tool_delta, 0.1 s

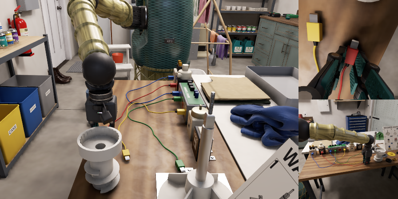R -125 419 582, 0 100 0, -100 0 -4, 18. Base. Camera 1242, 1 42 91, 100 -2 0

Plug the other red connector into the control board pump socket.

R500500497500500500482 B500500500
